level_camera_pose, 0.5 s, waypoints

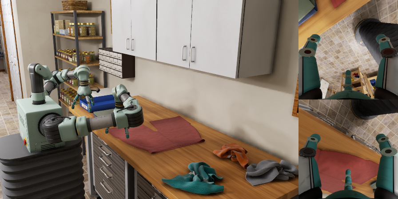R -163 637 1534, 0 100 0, -54 0 84, 142, tips 0 -82 147, 71 41 147, -71 41 147. L -425 573 1795, 0 100 0, 54 0 -84, 142, tips 0 82 147, 71 -41 147, -71 -41 147. Base. Camera 765, 0 28 96, 100 -1 0
R459659633500600500446500584142t500500500i500500500m500500500 L394643699500600500554500416142t500500500i500500500m500500500 B500500500

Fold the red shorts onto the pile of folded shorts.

R463659633500600500436500577123t500512500i489493500m511493500 L397643700500600500564500423123t500487500i489506500m511506500
